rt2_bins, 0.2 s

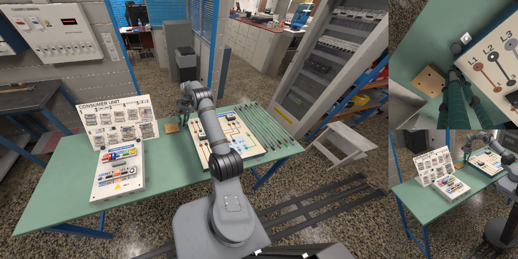R 702 12 34, 1 14 -99, -3 -99 -14, 30. Base. Camera 16 145 737, 65 -21 -73, -30 -95 0

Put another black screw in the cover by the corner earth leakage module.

0 128 129 139 128 128 128 220 128 128 128
